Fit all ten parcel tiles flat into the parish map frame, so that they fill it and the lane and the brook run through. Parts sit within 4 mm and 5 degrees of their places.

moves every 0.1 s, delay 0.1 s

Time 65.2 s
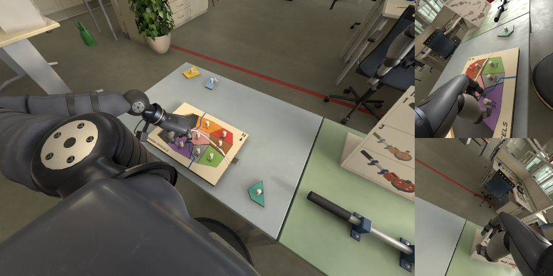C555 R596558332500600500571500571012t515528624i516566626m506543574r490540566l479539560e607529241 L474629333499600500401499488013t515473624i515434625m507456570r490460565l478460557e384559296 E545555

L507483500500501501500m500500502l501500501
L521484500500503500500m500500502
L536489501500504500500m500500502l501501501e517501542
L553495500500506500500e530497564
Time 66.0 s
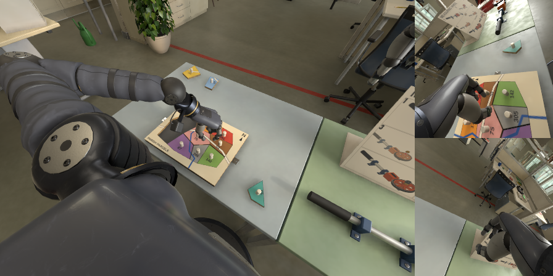C555 R596558332500600500571500571012t515528624i516566626m506543574r490540566l479539560e607529240 L508623331498600500400498503013t515473624i515434625m507456574r490460566l479461559e412552338 E545555

L555500467500511499500
L547500460500511499500
L540500454500510499500e566497523
L532499448500510498500e561501516
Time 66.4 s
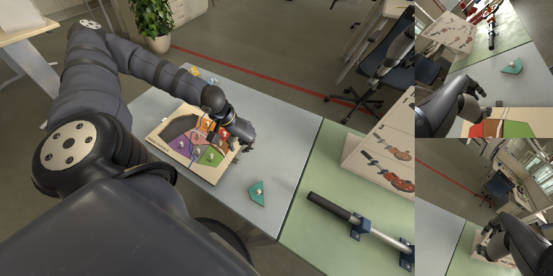C555 R596558332500600500571500571012t515528624i516566626m506543574r490540566l479539560e607529241 L530623316498600500402498519013t515473624i515434625m507456575r490460566l479461559e441549353 E545555

L524499444500510498500e558506510
L515501449500508499500
L509503458500506499500
L504504473
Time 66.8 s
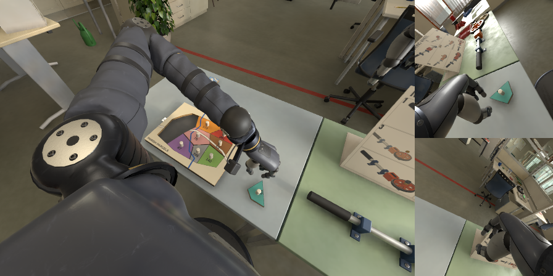C555 R596558332500600500571500571012t515528624i516566626m506543574r490540566l479539560e607529241 L540623294500600500405499532013t515473624i515434625m507456575r490460566l479461559e463552356 E545555

L502505486500502500500
L500504494
L500504498
hold
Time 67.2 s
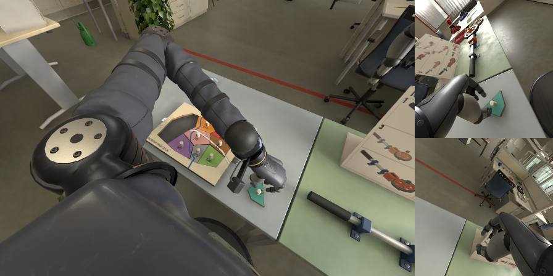C555 R596558332500600500571500571012t515528624i516566626m506543574r490540566l479539560e607529241 L540625288500600500406500534013t515473624i515434625m507456575r490460566l479461559e467555356 E545555

L500502500
hold
hold
hold
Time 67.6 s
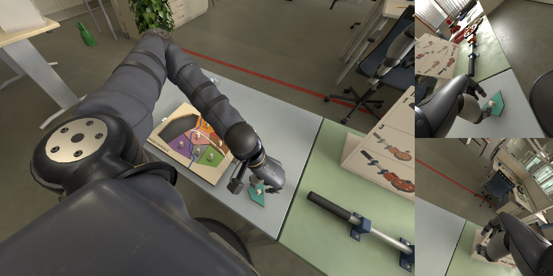C555 R596558332500600500571500571012t515528624i516566626m506543574r490540566l479539560e607529241 L541626288500600500406500534013t515473624i515434625m507456575r490460566l479461559e467556356 E545555

L500507501
L501513501t500497500i500503500
L500516500t500496500i500504500
L500516500
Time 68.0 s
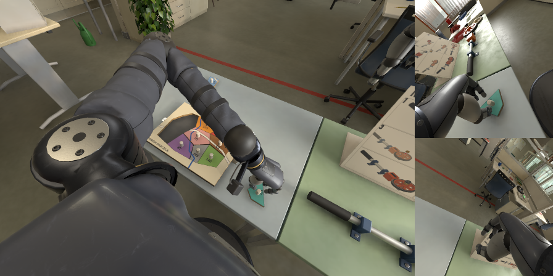C555 R596558332500600500571500571012t515528624i516566626m506543574r490540566l479539560e607529241 L541630289500600500406500534010t515471624i515436625m507456575r490460566l479461559e467559356 E545555

L500511500t499497500i500504500
L500505500t499497500i500504500
Lt500497500i501504500
Lt500497500i500504500
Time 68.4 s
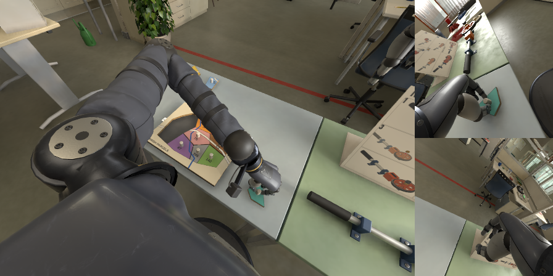C555 R596558332500600500571500571012t515528624i516566626m506543574r490540566l479539560e607529241 L541633289500600500406500534004t515467624i516440625m507456575r490460566l479461559e467561355 E545555

Lt500501500i500501500
Lt501497499i501504499m500500499r500500499
L500499500t501495499i501505498m500500497r500500497l500500497
L500495500t501494498i501505498
L500490500t500494499m500500497r500500497
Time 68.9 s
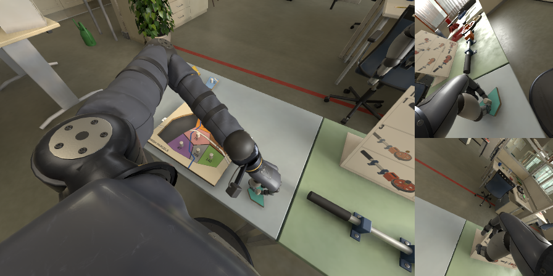C555 R596558332500600500571500571012t515528624i516566626m506543574r490540566l479539560e607529241 L541632289500600500406500534003t515467624i516442625m507456572r490460564l478461557e467561355 E545555

L498483502500502500500m500500497r500500497l501499498e498482501
L496478505500505500500m500500497l501499498
L489478513500511500500m500500497r500499497
L483481521500518501500
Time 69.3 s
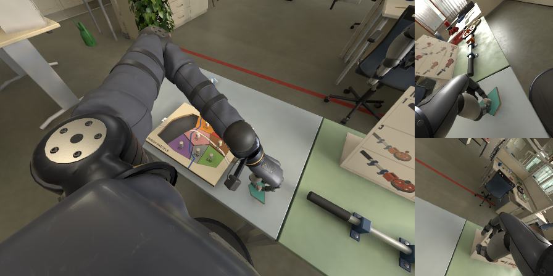C555 R596558332500600500571500571012t515528624i516566626m506543574r490540566l479539560e607530241 L538625291500600501409500542003t515466624i516441625m507456569r490460561l479460555e463551356 E545555

L482487524500520501500m500500497l500500499e476456496
L484492524499518500500
L485496524500517500500e474491496
L484497523500518500500e471511497
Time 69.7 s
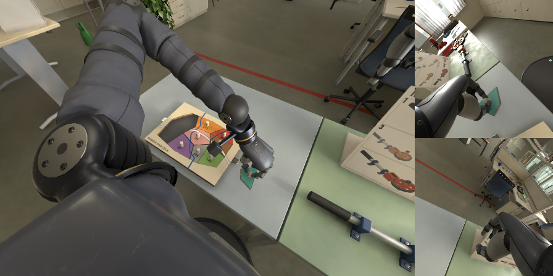C555 R596558332500600500571500571012t515528624i516566626m506543574r490540566l479539560e607529241 L531620302500600501424499565003t515466624i516441625m507456566r490459560l479460554e451539354 E545555

L480498526500522500500e468522497
L476499532500527500500e469526496
L473500536500530501500e478522495
L468501542500535501500e487513497
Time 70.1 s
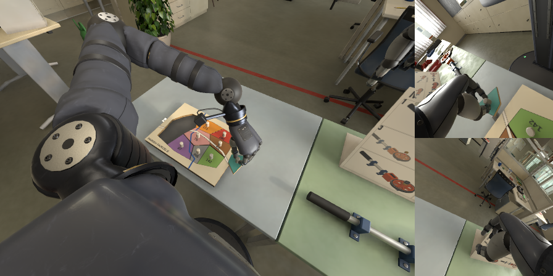C555 R596558332500600500571500571012t515528624i516566626m506543574r490540566l479539560e607529241 L521620315500600501452499588003t515466624i516441625m507456566r490459560l479460554e439548352 E545555

L464500548500541501500e494505498
L461500552500543501500e500497500
L461500553500544501500
L461499553500544501500
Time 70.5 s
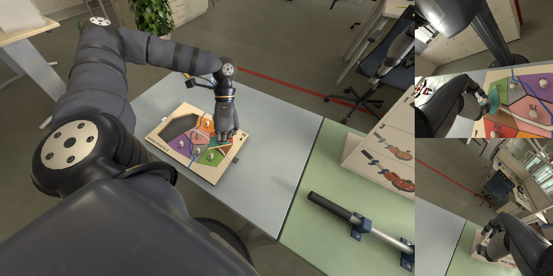C555 R596557332500600500571500571012t515528624i516566626m506543574r490540566l479539560e607529241 L505618336501600500512500599003t515466624i516441625m507456566r490459560l479460554e437548352 E545555

L461500553501544501500e507494502
L462501552502543502500e506493502
L464500550502541502500e501493500
L469504542502534502500
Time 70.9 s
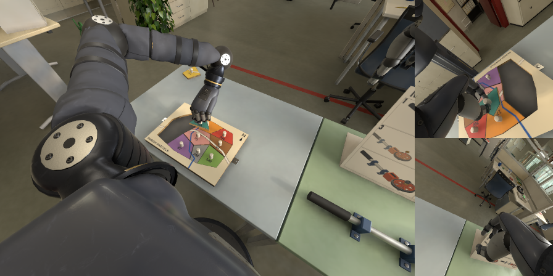C555 R596558332500600500571500571012t515528624i516566626m506543574r490540566l479539560e607530241 L489620357501600499567500574003t515466624i516441625m507456566r490459560l479460554e438548352 E545555

L476507533502527501500t502495499r500499499
L485510521502518501500
L492513511502509501500
L498512505501504501500
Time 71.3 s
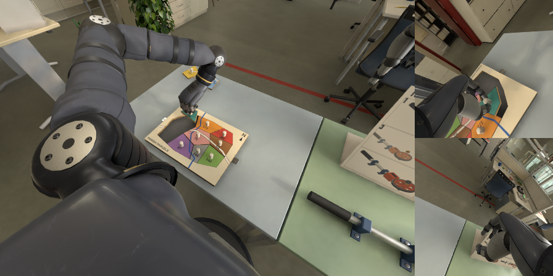C555 R596557332500600500571500571012t515528624i516566626m506543574r490540566l479539560e607529241 L481624367501600499585500553003t516466624i516441625m507456566r490458559l479460554e437548352 E545555

L500510502
L500507500
hold
L500501500501500500500
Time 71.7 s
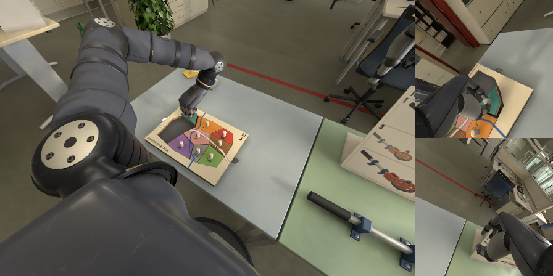C555 R596557332500600500571500571012t515528624i516566626m506543574r490540566l479539560e607529241 L481627367500600499585500552003t516466624i516441625m507456566r490458559l479460554e438549352 E545555

hold
hold
hold
L500500500501502498500
L500501499502505497500t499495498
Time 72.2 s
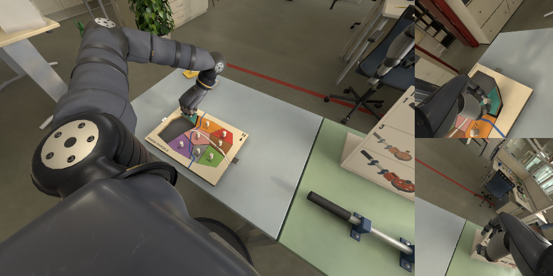C555 R596557332500600500571500571012t515528624i516566626m506543574r490540566l479539560e607529241 L481627368500600500586500552003t516466624i516441625m507456566r490458559l479460554e437549352 E545555

L499501499501505497500
L500502499501503498500
L500504500
L500506500
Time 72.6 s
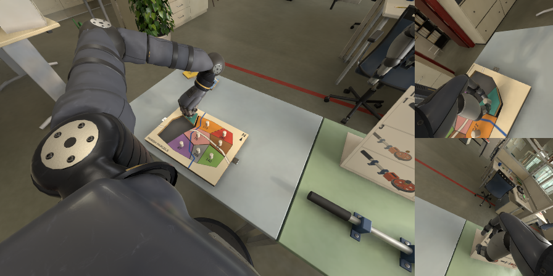C555 R596557332500600500571500571012t515528624i516566626m506543574r490540566l479539560e607529241 L481628367504600502588495547003t515466624i516441625m507456566r490458559l479460554e436550351 E545555

L500506500
L500506500
L502505500
L503504501t501496499i500503499
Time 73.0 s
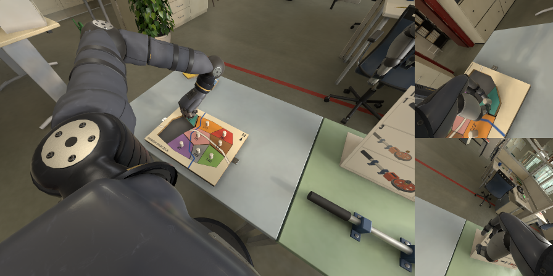C555 R596557332500600500571500571012t515528624i516566626m506543574r490540566l479539560e607529241 L481630368504600502588495547003t514466624i516442625m507456566r490458559l479460554e437550352 E545555

L503502502t501499500i500501500
L501500501t500501500i500499500
Lt500503500i500498500
L500500501t500504500i500497500
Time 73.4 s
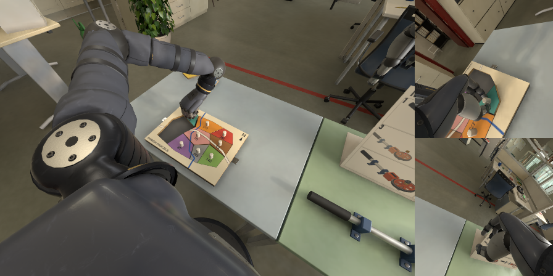C555 R596557332500600500571500571012t515528624i516566626m506543574r490540566l479539560e607529241 L482631368504600502588496547004t514466624i516440625m507456566r490458559l479460554e437551352 E545555

Lt500504500i500497500
Lt500503500i500497500
L500500500500500501500
L500498499503500504500m500500502r500500502l500500502
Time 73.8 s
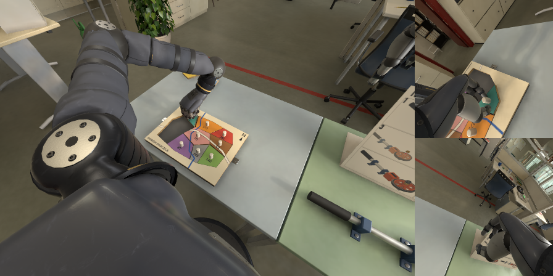C555 R596557332500600500571500571012t515528624i516566626m506543574r490540566l479539560e607529241 L482631368504600502588495547009t514470624i516436625m507456566r490458559l479460554e438551352 E545555

L500497499506500508500t501497500i500503500m499501508r500501507l500501506
L501496499507500508500t501496501
L501497499505500506500i500504500e508497502
L500499500t500497500i500504500
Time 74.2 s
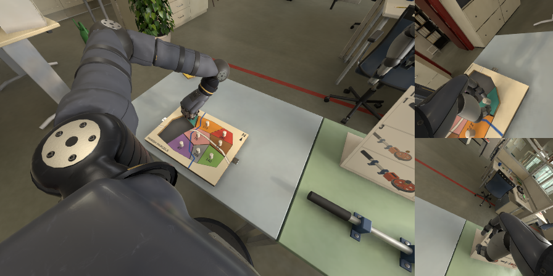C555 R596557332500600500571500571012t515528624i516566626m506543574r490540566l479539560e607529241 L482630368494599510588500547006t515468624i516438625m506457573r490459565l478461559e441550353 E545555

Lt500495500i500504500
Li500505500
Lt500498499i500503499
Lt501495498i501506498m500500498r500500498l501500498
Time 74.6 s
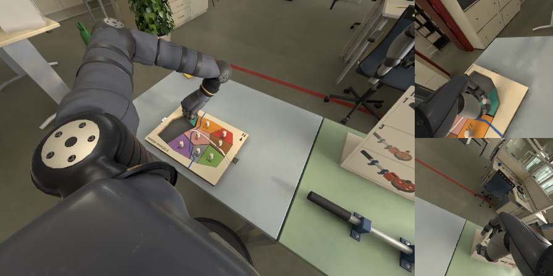C555 R596557332500600500571500571012t515528624i516566626m506543574r490540566l479539560e607529241 L482629368493599511588501547002t515466625i516440626m506457574r490459566l478461560e442550353 E545555

Lm500500497r500500497
Lt501492498i501507498l501500497
L500498500498499499500m500500497r500500497
L499497500496499497500m500500497r500500497l500500498
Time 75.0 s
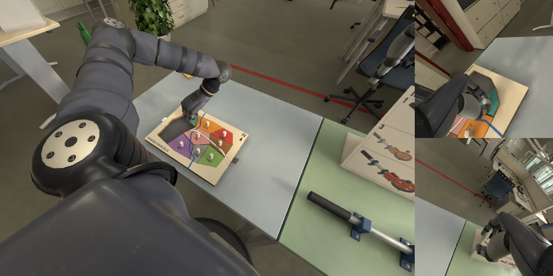C555 R596557332500600500571500571012t515528624i516566626m506543574r490540566l479539560e607529241 L482629368493599510588501547002t515466624i516441625m506457571r490459563l479461557e442550353 E545555

L498495500495498496500
L498494500495496496500m500500497r500499498l500499498
L498495500495495497500
L499496500496496498500
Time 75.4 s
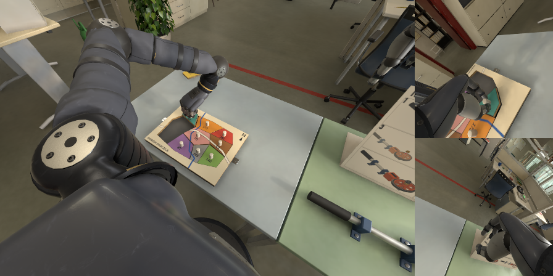C555 R596557332500600500571500571012t515528624i516566626m506543574r490540566l479539560e607529241 L481627368498600503586500551002t515466624i516441626m506456568r490459560l479460555e439550352 E545555

L499498500498498499500
L500499499499499499500
hold
L500500500
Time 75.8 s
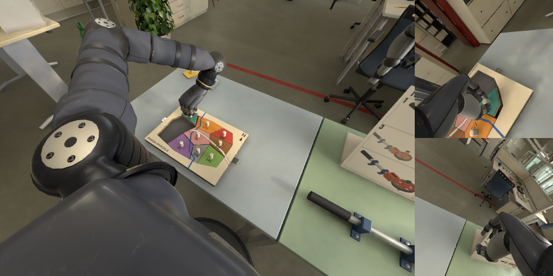C555 R596557332500600500571500571012t515528624i516566626m506543574r490540566l479539560e607529241 L481627367500600500585500553002t515466624i516441626m506456567r490459560l479460554e438550352 E545555

hold
hold
L500500500501501501500
L500501501501503501500
L499502501501503501500
